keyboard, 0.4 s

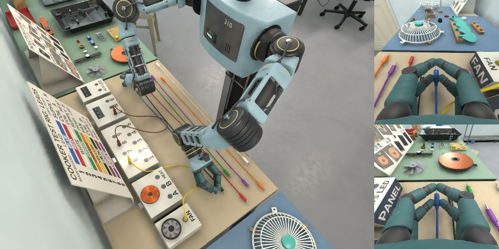R -260 854 932, -51 43 75, 83 0 56, 0, tips 19 -7 130, 19 6 130, -19 12 131, -19 -11 132. L 132 852 360, 52 42 -74, -82 0 -57, 0, tips 18 5 132, 19 -7 133, -19 -12 132, -19 11 132. Base. Camera 912, 3 80 60, 100 -4 0

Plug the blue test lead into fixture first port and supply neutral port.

R> a1 r2 L> r1
